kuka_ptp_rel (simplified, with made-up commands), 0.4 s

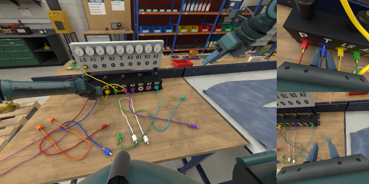R joints 116 77 -83 107 96 -89 16, 459 -372 301, 51 13 -85, 25 -97 1, 32. L joints 101 37 -121 94 54 -47 79, 619 190 42, 64 -1 -77, 0 -100 2, 18. Torso joints 331. Base. Camera 114 -13 450, 77 -11 -63, -15 -99 0

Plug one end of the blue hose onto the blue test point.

R: PTP_REL {A1 -0.20, A2 -0.32, A3 -0.16, A4 -0.42, A5 -0.10, A6 0.17, A7 -0.13}
L: PTP_REL {A1 -1.50, A2 -2.07, A3 0.52, A4 -5.14, A5 0.97, A6 1.89, A7 -2.38}
L: GRIP(0.3)
